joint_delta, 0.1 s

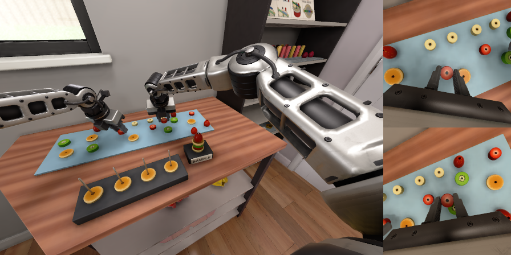R joints 106 8 -123 59 -83 59 60, 647 -89 63, 43 -8 -90, -15 -99 1, 29. L joints 99 20 -111 62 -77 53 8, 644 101 51, 37 -22 -90, -52 -85 0, 29. Torso joints 319. Base. Camera 122 -31 387, 75 -28 -59, -35 -94 0

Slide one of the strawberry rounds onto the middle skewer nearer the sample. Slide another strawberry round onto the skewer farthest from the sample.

R567536502637499504541498 L570578464669481487578498 B500500500
